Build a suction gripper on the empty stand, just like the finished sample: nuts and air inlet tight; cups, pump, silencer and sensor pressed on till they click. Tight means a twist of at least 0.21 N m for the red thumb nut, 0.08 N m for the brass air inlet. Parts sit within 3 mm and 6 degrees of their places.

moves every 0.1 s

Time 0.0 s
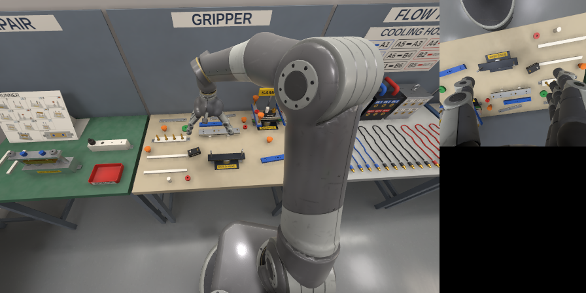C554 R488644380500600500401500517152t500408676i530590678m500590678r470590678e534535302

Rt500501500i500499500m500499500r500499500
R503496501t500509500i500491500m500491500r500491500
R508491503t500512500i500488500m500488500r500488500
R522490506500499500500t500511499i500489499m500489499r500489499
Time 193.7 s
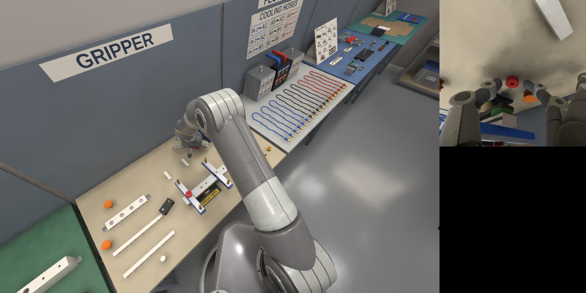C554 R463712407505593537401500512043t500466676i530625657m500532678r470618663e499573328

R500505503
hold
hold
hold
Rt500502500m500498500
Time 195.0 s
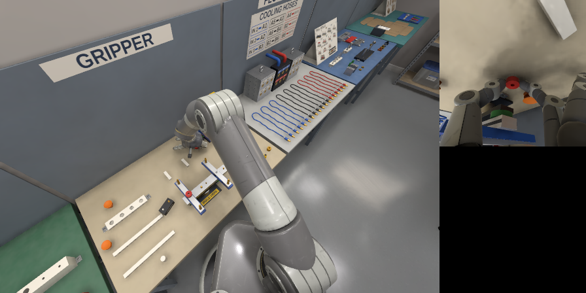C554 R463713407505593537401500512026t500474676i530624658m500523678r470619662e498575328

Rt500506498i500496503m500488496r500501499
Rt500509497i500493506m500485495r500496503
R500496498i500493506r500492506
R500489496t500509497i500494504r500494505
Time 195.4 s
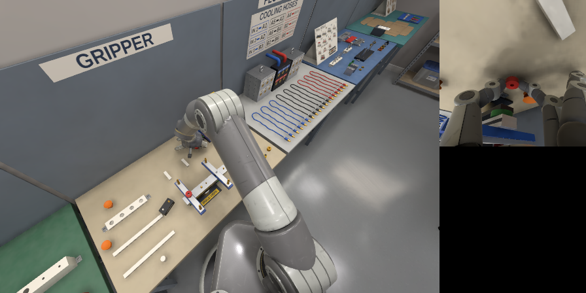C554 R463711407505593537401500512023t500475675i530614666m500521677r470611668e498574328

R500479491i500495504r500497502
R500470487i500495503r500499501
R501461481i500494504
R503454475500500500500r500497502
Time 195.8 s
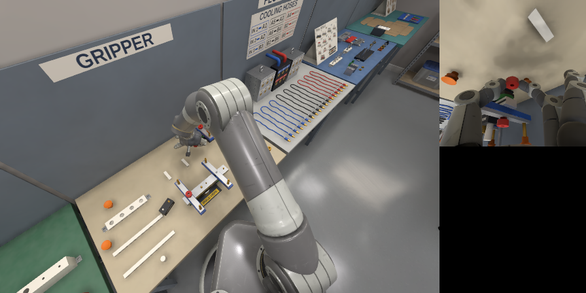C554 R463697400504593537401500512023t500475675i530607671m500521677r470609670e501563322

R507452469i500495503r500498501
R512454465
R518459461499500500500i500498501r500498501
R523464458i500498501r500496502
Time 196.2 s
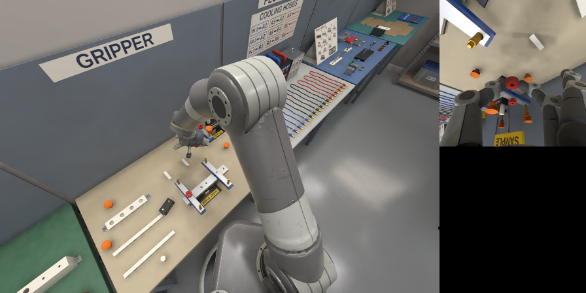C554 R469678384503593538401499511023t500475675i530603673m500521677r470606671e509545307

R528472455
R532479453i500498501r500496502
R536487453r500496502
R538494453499500500500
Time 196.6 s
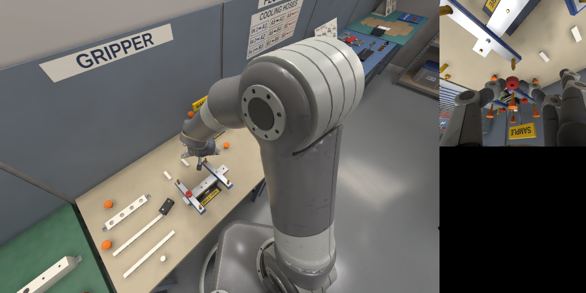C554 R482670366503593538401499511023t500475675i530601674m500521677r470602673e519531289

R535507458i500498501r500496502
R530521464
R520527477
R509526490t500509497r500498501
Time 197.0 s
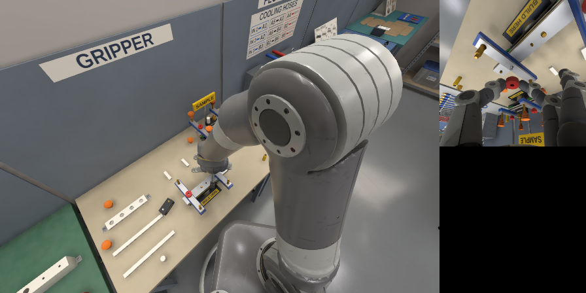C554 R494677351502593537401498511023t500475675i530600675m500521677r470598675e521528282

R502519497
R501512499
hold
R501501500
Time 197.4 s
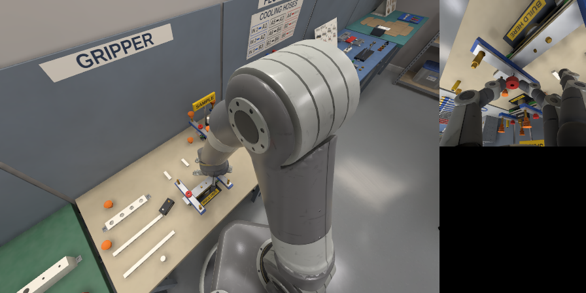C554 R495682351503593537401499511023t500475675i530600675m500521677r470597676e516531285

R500500500
hold
hold
R500501500
